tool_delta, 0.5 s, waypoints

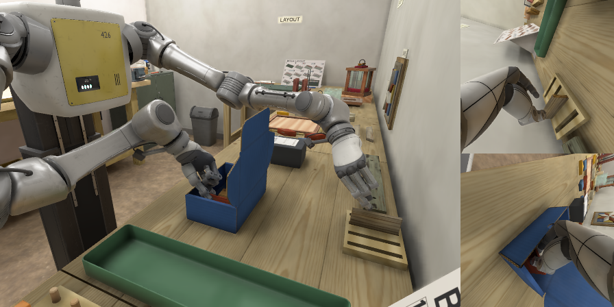R -47 355 588, 45 75 -49, 40 32 86, 0, tips 17 40 133, 18 59 136, 7 48 68, -11 46 60. L 307 319 519, 53 79 -32, 42 9 90, 18, tips 15 -27 134, 16 -76 135, 7 -47 80, -11 -43 71. Base. Camera 407, 0 37 93, 100 0 0

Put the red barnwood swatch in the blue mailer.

R495506501503515498500t500499499i500501500m500500500r500500500 L518503523500500500491t501493500i500506500m500499500r500500500 B500500500
